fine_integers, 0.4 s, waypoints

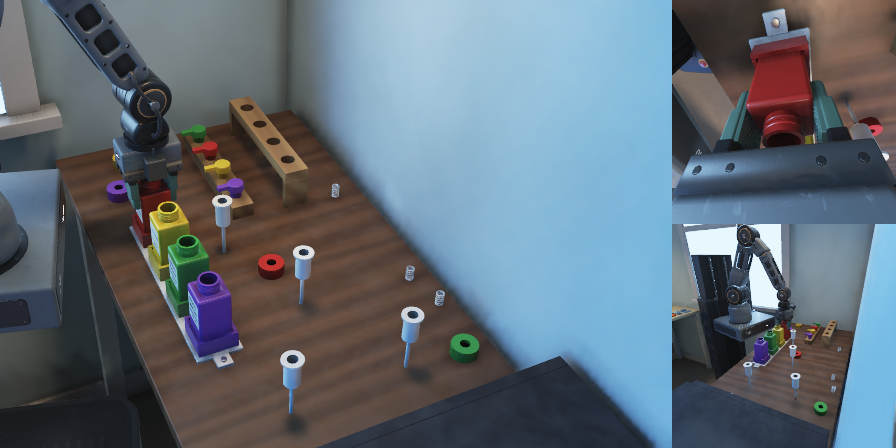R 326 115 851, 0 0 -100, 97 25 0, 50. Base. Camera 338 -1093 1728, 19 76 -62, 98 -21 5
32613,11510,85115,-19193,-24865,-35,4964,0,0,0

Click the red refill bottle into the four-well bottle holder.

32604,11511,85128,-19183,-24869,-15,6858,10,0,-12
